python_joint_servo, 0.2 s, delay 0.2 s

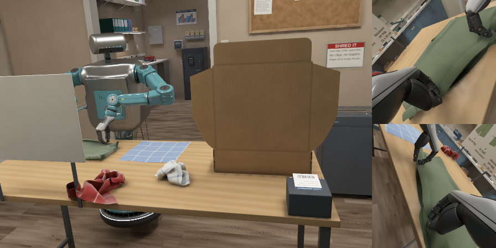R joints 73 42 -86 131 41 -78 62, 398 -96 22, -12 -6 -99, 88 47 -13, 5, tips 15 37 124, 21 57 126, 4 57 125. L joints 76 45 -84 122 45 -73 59, 452 124 22, -13 4 -99, -92 36 14, 6, tips 15 -36 124, 21 -57 126, 4 -57 126. Torso joints 255. Base. Camera 1890 983 536, -93 -26 -27, -25 97 -7
right.servo_j([1.283, 0.739, -1.493, 2.294, 0.715, -1.364, 1.080])
right.gripper.move(0.005)
right.move_thumb(0.015, 0.037, 0.124)
right.move_index(0.021, 0.057, 0.126)
right.move_middle(0.004, 0.057, 0.125)
left.servo_j([1.326, 0.782, -1.469, 2.136, 0.792, -1.277, 1.035])
left.gripper.move(0.006)
left.move_thumb(0.015, -0.036, 0.124)
left.move_index(0.021, -0.057, 0.126)
left.move_middle(0.004, -0.057, 0.126)
torso.move(0.255)
base.move(0.000, 0.000, 0.000)

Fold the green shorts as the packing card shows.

right.servo_j([1.288, 0.732, -1.524, 2.341, 0.691, -1.391, 1.132])
right.move_thumb(0.015, 0.036, 0.125)
right.move_index(0.022, 0.056, 0.125)
right.move_middle(0.005, 0.057, 0.124)
left.servo_j([1.309, 0.819, -1.472, 2.213, 0.771, -1.302, 1.069])
left.gripper.move(0.005)
left.move_thumb(0.015, -0.037, 0.124)
left.move_index(0.022, -0.057, 0.125)
left.move_middle(0.004, -0.056, 0.125)
